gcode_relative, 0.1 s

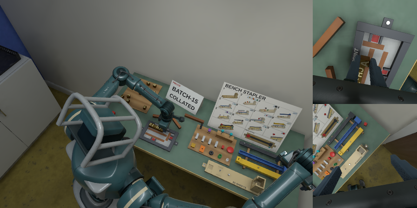R 530 -517 384, 29 -5 -96, -20 -98 -1, 110. L 431 59 60, 0 0 -100, -92 -40 0, 21. Base. Camera -37 -395 1203, 38 45 -81, 76 -65 1

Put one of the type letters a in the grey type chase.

T2 G91 G1 X0.6 Y0.9 Z-1.9 A0.0 B0.0 C-0.5 S0.0
